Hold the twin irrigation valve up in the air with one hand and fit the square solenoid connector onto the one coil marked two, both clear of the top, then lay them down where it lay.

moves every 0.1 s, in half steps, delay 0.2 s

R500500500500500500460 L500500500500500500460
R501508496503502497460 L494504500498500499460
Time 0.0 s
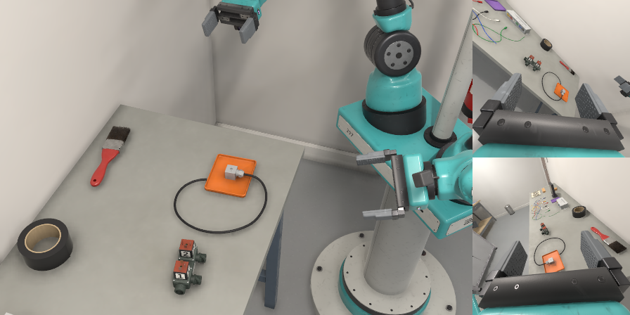C546 R488694533454518413413512548094 L554700416403524508496454589094

R502518488505508491460 L483512500496502499460
R503530480510512484466 L468524500494504498461
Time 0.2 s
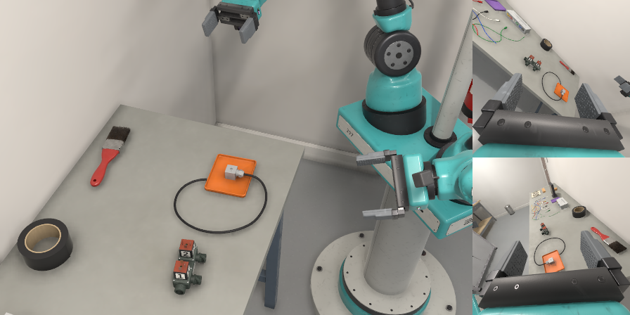C546 R488695532454519414414512549084 L554700416403524508496455589084

R505540474514516477500 L456534499492506497500
R505544472517518474500 L448540499491506497500
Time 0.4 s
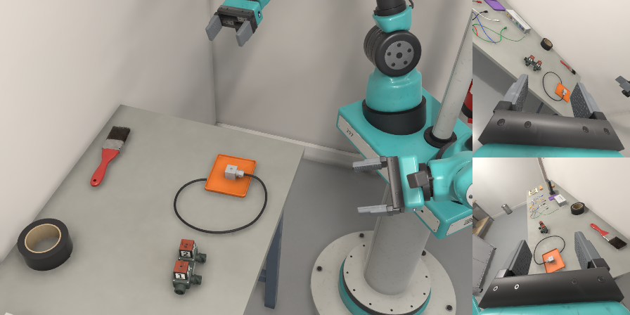C546 R489698530451525416417516553066 L550703416404525509497457590066

R507544473520518473500 L441544499489506496500
R507544473519518475500 L439546498489506496500
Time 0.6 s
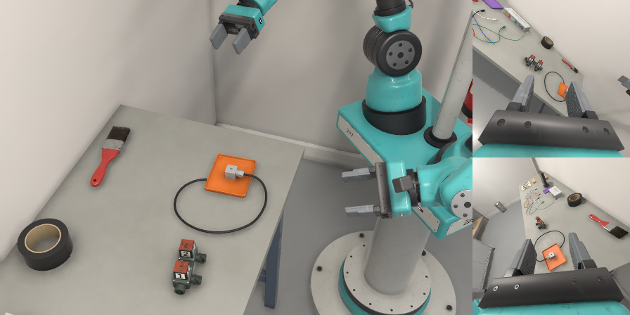C546 R489703527448535422423520560050 L545707415404526510499460592048

R507542473519520475500 L441548500489506496500
R507540475520522479500 L441546500487506495500
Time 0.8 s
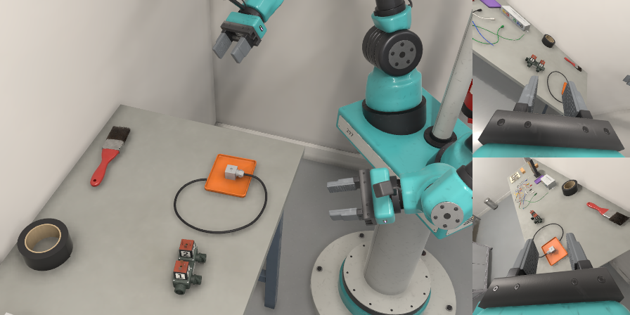C546 R490708524447546428429523567050 L538712415405528511500464593045

R506540477520526484500 L441544499487506495500
R508540482518522485500 L449538499491504497500
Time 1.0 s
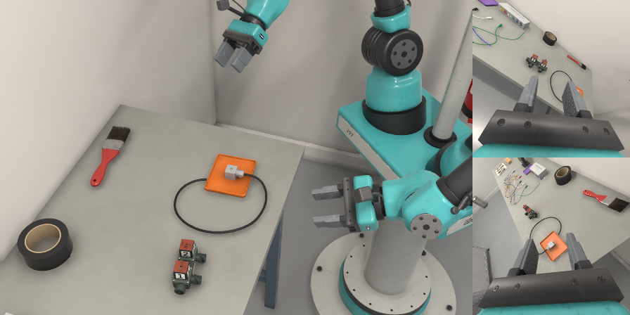C546 R491711522446553434435523572050 L533716415405530512501467595045

R505526487511516493500 L466526499494502498500
R500514487507514498500 L477518498496502499500
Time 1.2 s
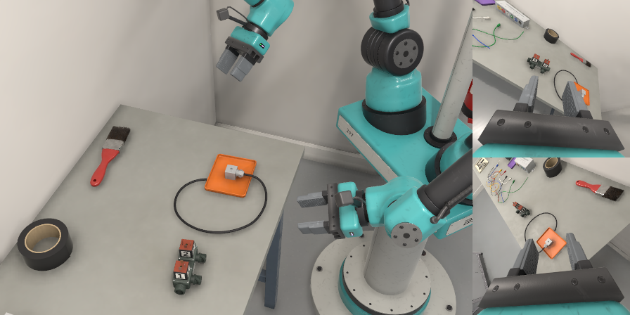C546 R491716519444561444444521580050 L526721415406532512503472596045

R500514487504514501500 L479516499496502499500
R502516488504512501500 L479516499494502498500
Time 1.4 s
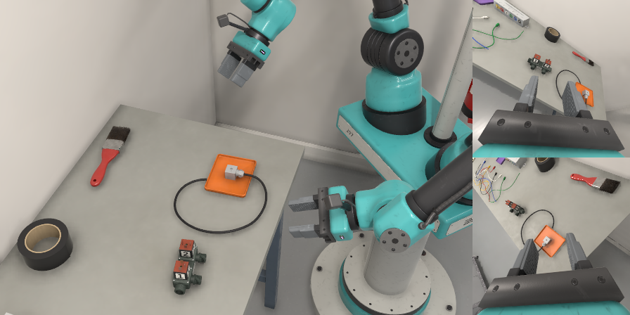C546 R492718518442565451450519584050 L523724415407533513504474597045

R501520485504514499500 L475518500494504498500
R503534478506524500500 L460530501492504497500
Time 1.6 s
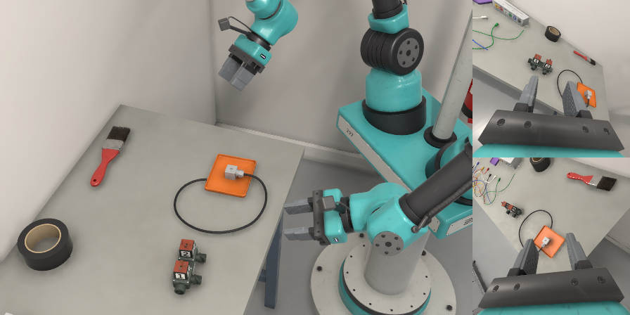C546 R492719517441565453452518586050 L521725415407534513504475597045

R507548468506532500500 L445542500489504496500
R509556461504536499500 L439546498489506496500
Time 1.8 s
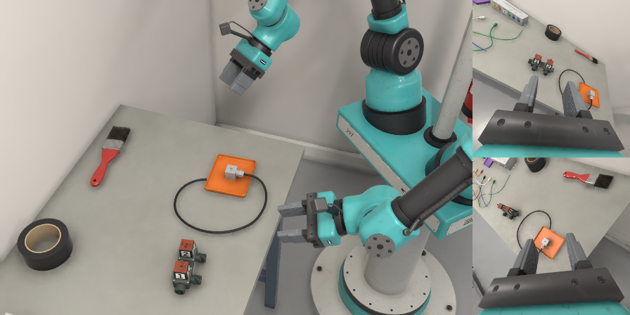C546 R492723514437567461461516591050 L516729415407535513506479598045

R510562459503538497500 L441546499489506496500
R513562458505536493500 L441546499489506496500
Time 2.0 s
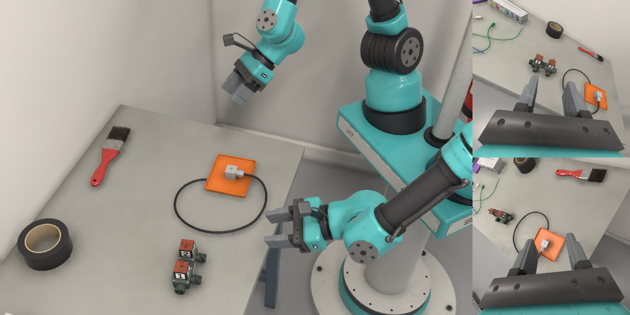C546 R493730510432568471474514595050 L509734415408537514508483598045

R513562458506534489500 L439546498489506496500
R511558462507532486500 L442546497489506496500
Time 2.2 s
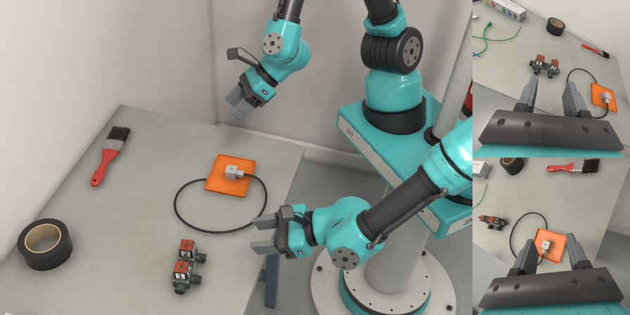C546 R494737506430570482488513598050 L502739414409539514510487599045

R511558463510532484500 L441546499487506495500
R513554464510530482500 L445542500489504496500
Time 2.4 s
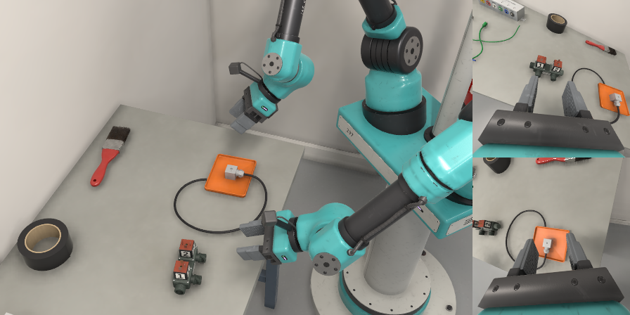C546 R495741502432572490498512599050 L498743414410541515512490599045

R511550468510528482500 L452540498491504497500
R509540475509522486500 L463532498492502497500
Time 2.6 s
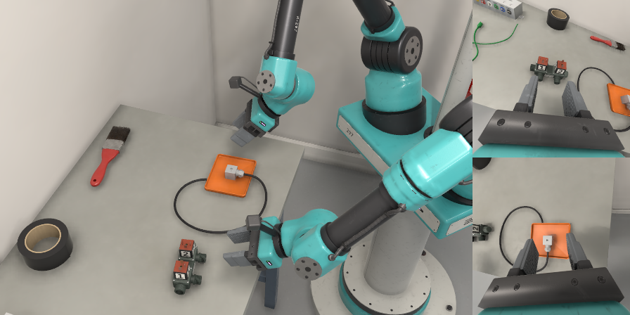C546 R497749497437578504514506599050 L489749414411543515514496599045

R507526481506516489500 L475520500494502498500
R505514491
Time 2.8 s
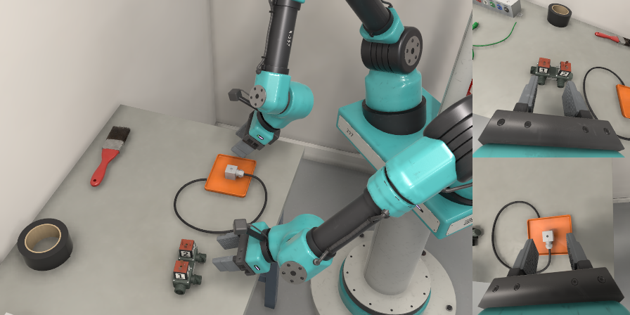C546 R498754494442581512523502597050 L485753414412545514515498599045

hold
R500500500
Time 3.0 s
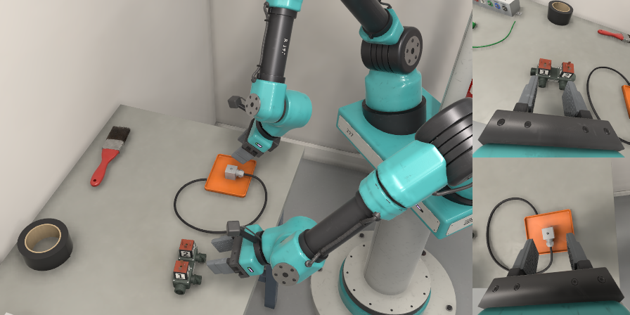C546 R499755493445582515527500596050 L483754414412545514516500599045

L500500500
R498504499 L494502498
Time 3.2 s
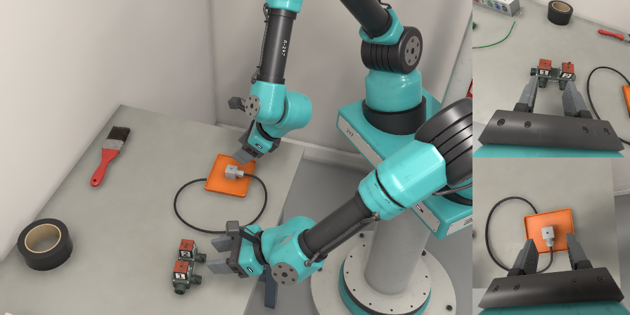C546 R499755493445582515526500596050 L484754414412545514516500599045

R489518496 L479512493499498502500
R479534495 L461522491499496502500
R472548495500498500500 L446530492
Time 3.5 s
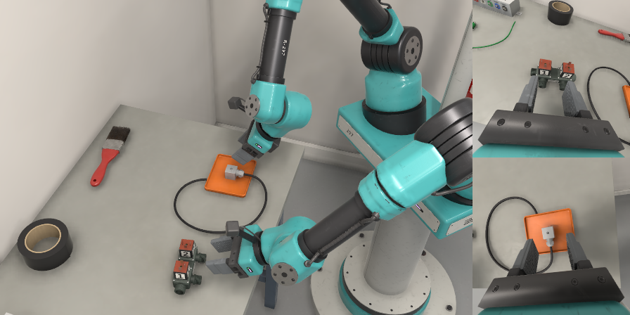C546 R499756493445582515526500596050 L483754414412545514516500599045

R472554495 L440530496500498500500
R478548497 L447528501
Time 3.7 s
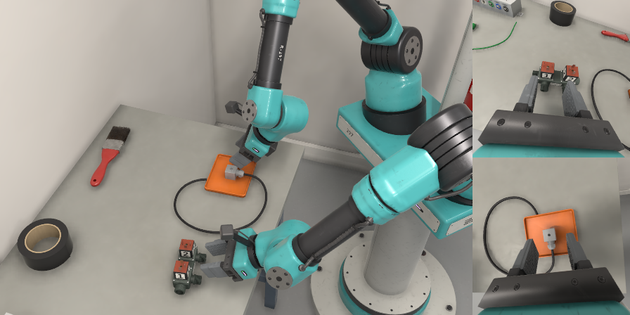C546 R496759493445582515526500597050 L479756413412545513515500599045

R485536501 L458520504
R490530503 L467516503
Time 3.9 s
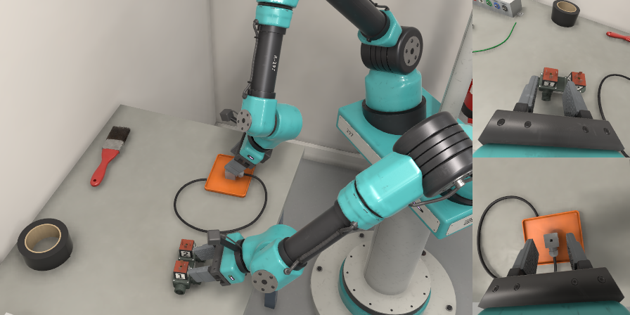C546 R493766492445582515526500597050 L472760412412545513514500599045

R493522502 L476512502
R496512501 L489506500
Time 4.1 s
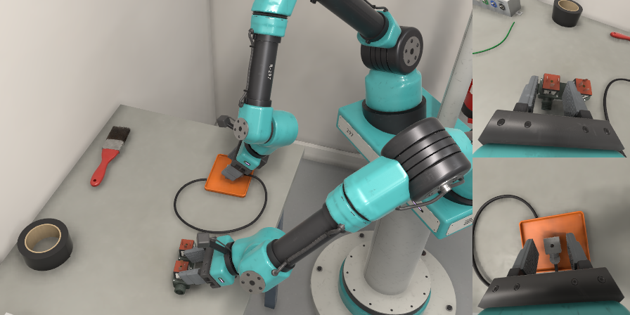C546 R491770492445582515526500597050 L467762413412545512514500599045

L497502501
hold
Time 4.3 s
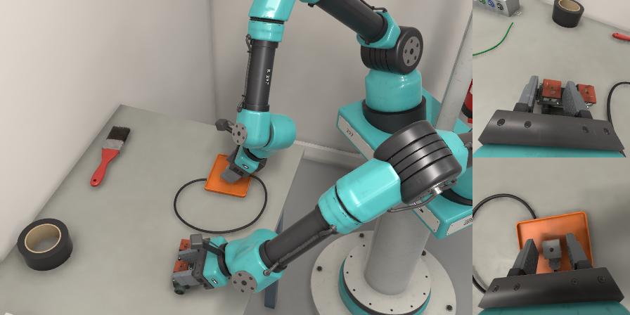C546 R490773492445582515525500597050 L464764413412545512514500599045

R500498500500500500460 L500500500500500500460
R500500500500500500460 L500500500500500500460
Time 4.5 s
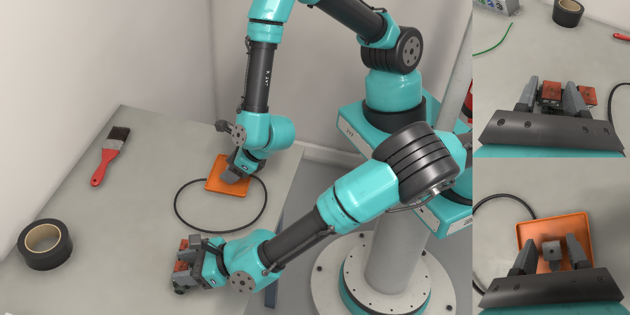C546 R490773492445582515525500597050 L464764413412545512514500599045

R500500500500500500460 L500500500500500500460
R500500500500500500461 L500500500500500500466
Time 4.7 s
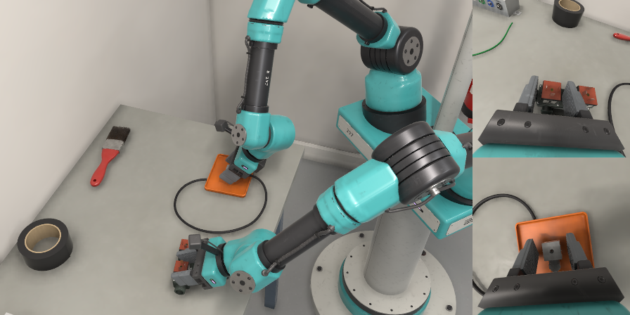C546 R490773492445582515525500597043 L464764413412545512514500599039

hold
hold
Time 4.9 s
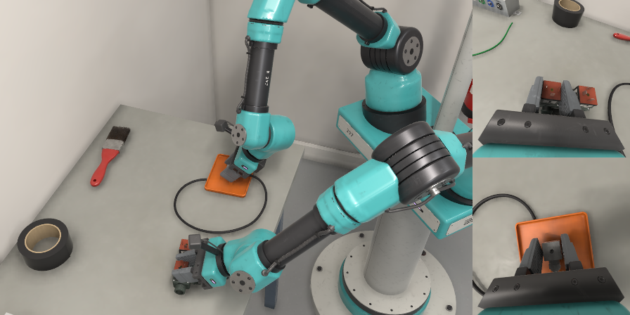C546 R490773492445582515525500597030 L464764413412545512514500599030

hold
hold
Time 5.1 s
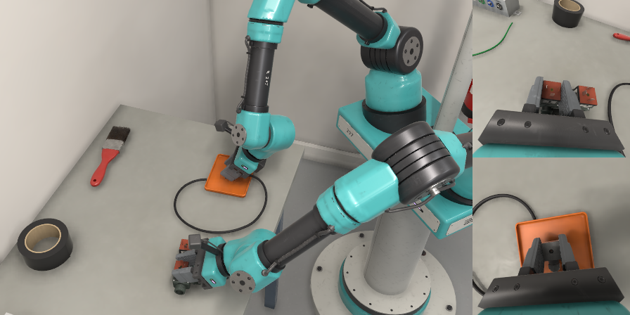C546 R490773492445582515525500597027 L464764413412545512514500599030

R500478500 L500478500
R501454498500498500500 L499456502499502497500
R498428493500492500500 L494430511500508500500
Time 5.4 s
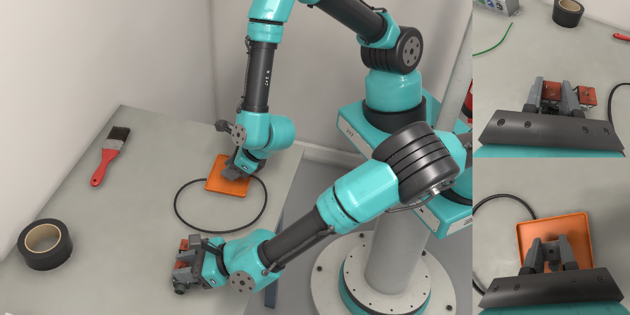C546 R490772492445582515525500597027 L464764413412545512514500599030

R494414487500484500500 L490418524499516502500
R493416478500476500500 L487432538499524504500
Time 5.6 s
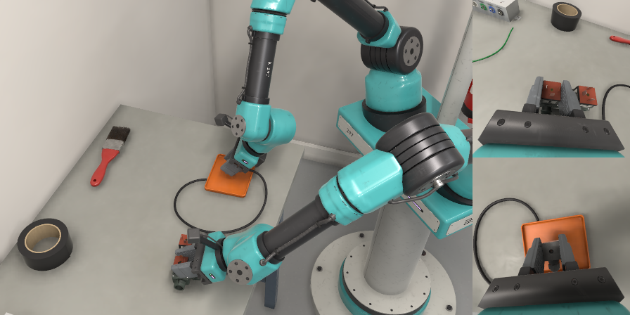C546 R490764492444582513523500597027 L464755414412545515517500599030

R492428470500468500500 L482456547499530502500
R488438466501464498500 L480470550500534500500
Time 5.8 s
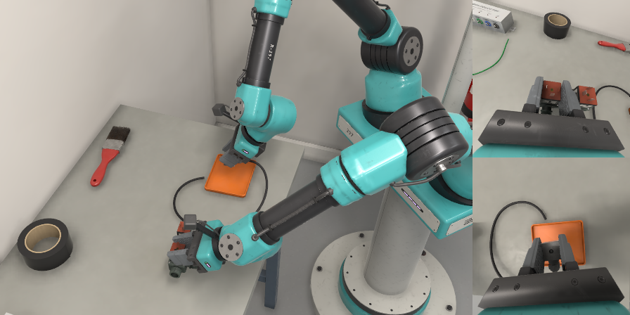C546 R489756490443582510517500599027 L463749417413545520523501597030

R490444469501464498500 L482474551500534500500
R488448466498466499500 L484480547500534500500
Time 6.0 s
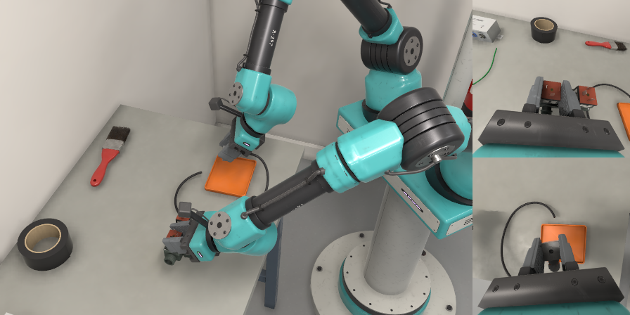C546 R488747486443582501500499600027 L460744424417545534539501592030

R489446464498464499500 L483480549500534500500
R487446464500464500500 L485480550501534498500
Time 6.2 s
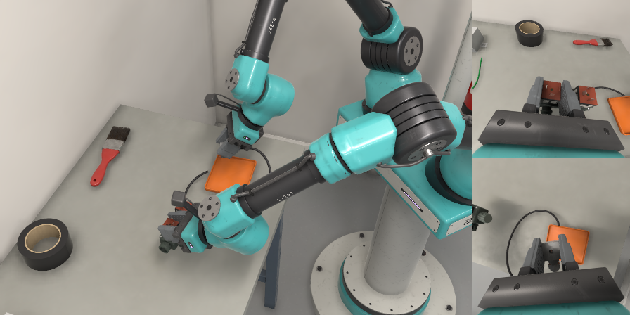C546 R487741482444582493487500599027 L459742429422545544550501586030

R489446460500464500500 L485478550501534498500
R486442455497464501500 L486480546501534498500
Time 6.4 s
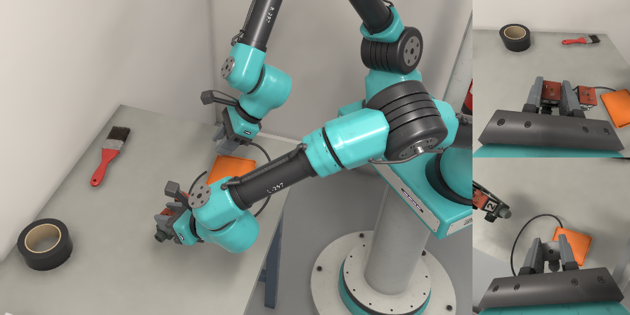C546 R485735478445583486474499596027 L457740435429545554561501579030

R480444447497464501500 L486482546500532500500
R469454438499468502500 L489484537502526501500
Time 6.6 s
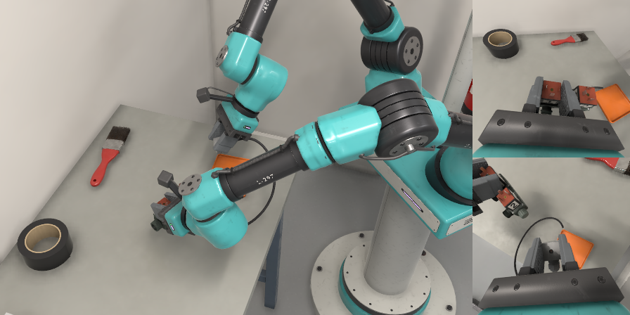C546 R484730474447583480464499593027 L456738439435546561569501572030

R455466434499474504500 L493488525503518499500
R456486444497482501500 L496492511500508500500
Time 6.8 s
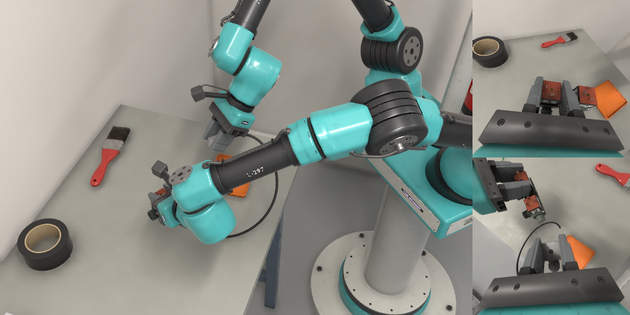C546 R481723466451582471449499586027 L454736444445546570578501562030

R463504462499488497500
R478508479
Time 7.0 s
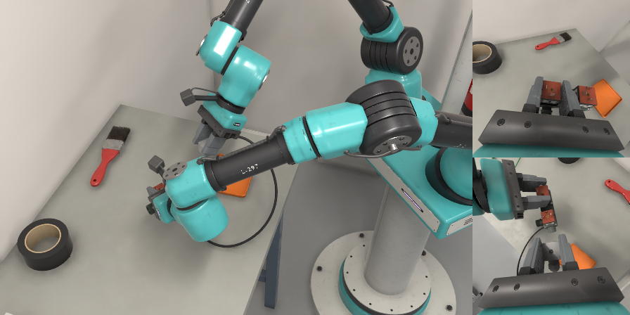C546 R477721461452581468444499583027 L454735446447546572580500559030

hold
hold
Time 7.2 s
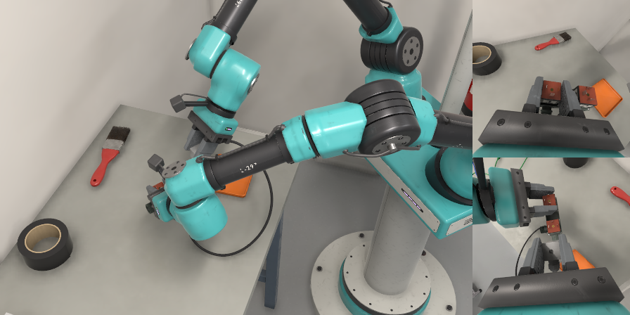C546 R473722457454582466441500581027 L454735446447546571581501559030

hold
R489504494
R479508488499500502500
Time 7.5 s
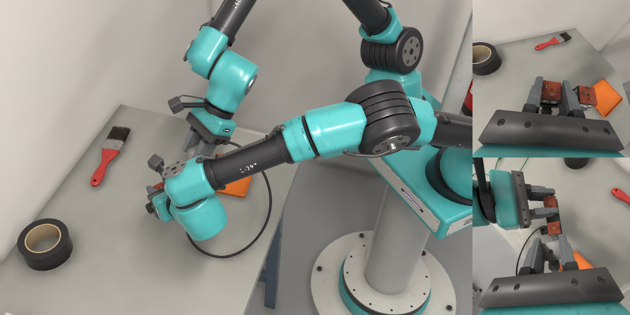C546 R473722457454582466441500581027 L454735446447546571581501559030

R472512484
R470514483
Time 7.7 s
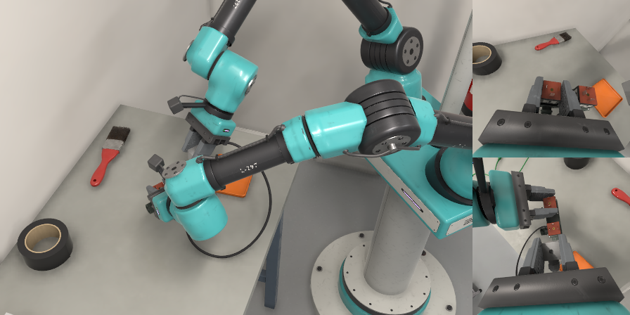C546 R471723456454582466441500581027 L454735446447546571580501559030

R471516486 L500500500501502498500
R479514488497498501500
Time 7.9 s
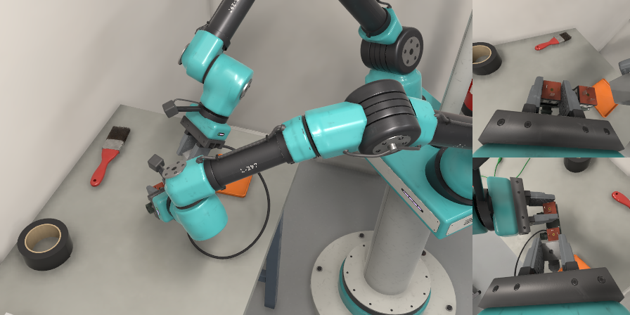C546 R469724455453582466441500581027 L454735446447546571580501559030

R488510492
hold
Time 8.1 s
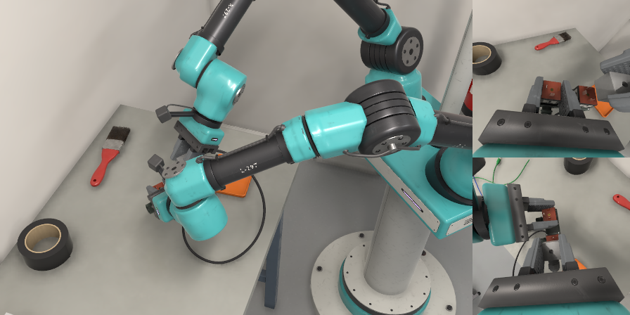C546 R465726453453581466441500581027 L454735446448546572581500559030

hold
L500498500
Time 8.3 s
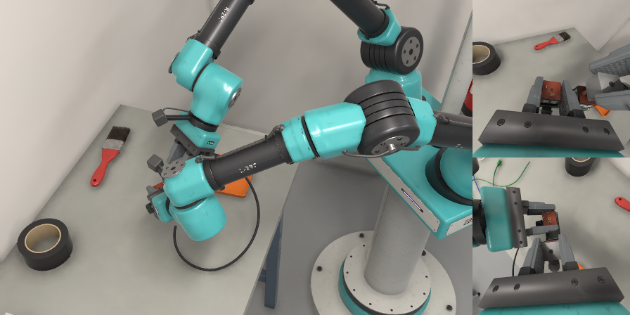C546 R464727452453581465440501580027 L454735446448546572581500559030

hold
hold
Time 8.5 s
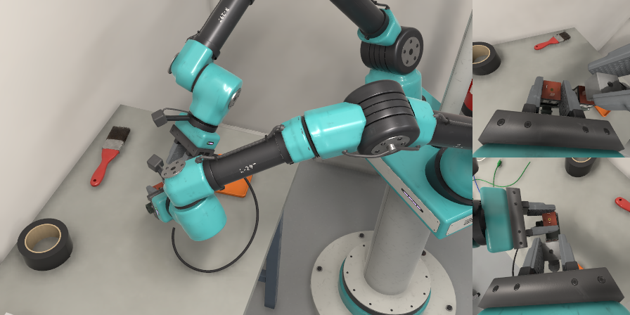C546 R464727452453581465440501580027 L454735446448546572581500559030

R500502500501502498500
R500504500
R500508500501502498500
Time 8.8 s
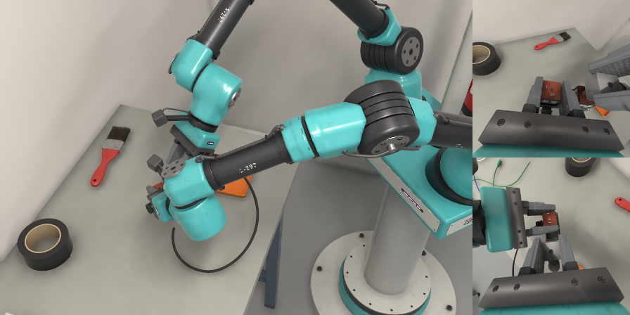C546 R464727452453581465441501581027 L454735446448546572581500559030

R500512500
R500514500500500500500
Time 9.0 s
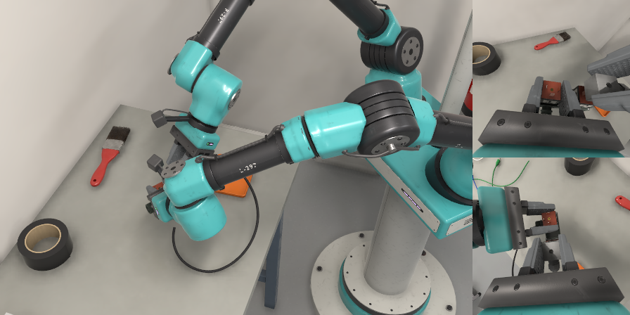C546 R464728452454582466441501581027 L454735446448546572581500559030

R500514500499500502500
R500516500499500502500
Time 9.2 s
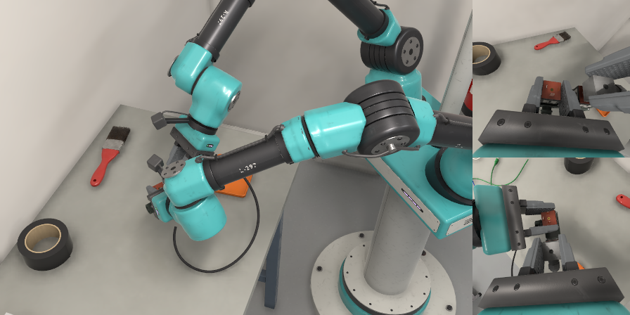C546 R464729452454581465441501581027 L454736446448546572581501559030

R500518500
R500518500507500505500
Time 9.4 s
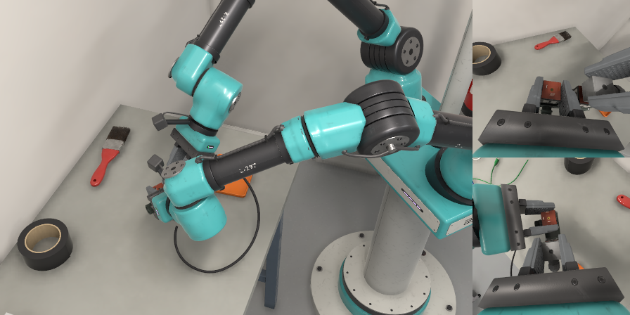C546 R464729452453581465441501581027 L454736446448546571581501559030

R500514500510500508500
R500512500495500496500 L503490499505498498500
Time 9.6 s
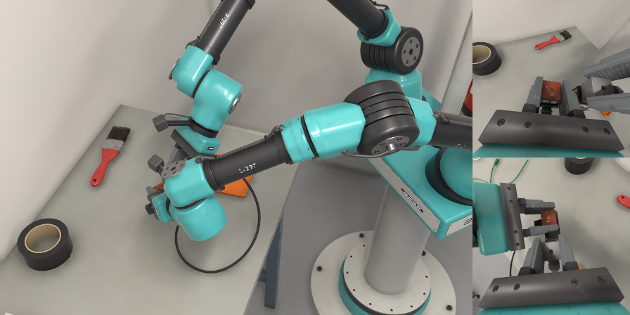C546 R464731452451581466441498581027 L454736446447547571581502558030

R499514502484500486500
R499514502497500497500
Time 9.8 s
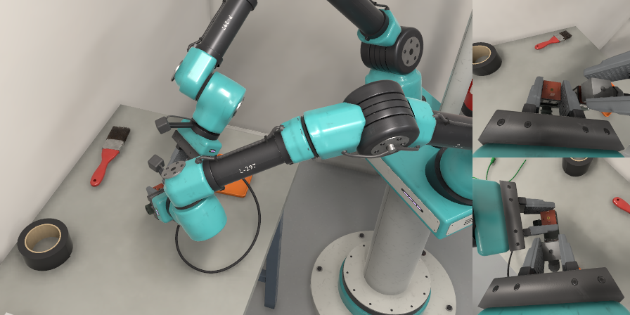C546 R464731452450580467441497581027 L454736446447546571581502559030

R501514496514500509500
R501514498504500501500
